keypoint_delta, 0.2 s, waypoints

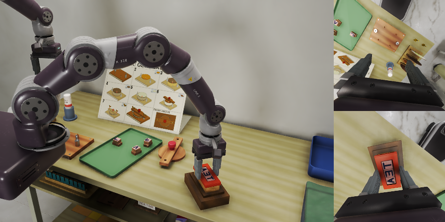R 136 632 825, -1 100 0, -95 -1 -30, 52. L -447 418 1152, 0 100 0, -99 0 12, 94. Base. Camera 715, 0 44 90, 100 -1 0

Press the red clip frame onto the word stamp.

R500504500491501497510501503 B500500500
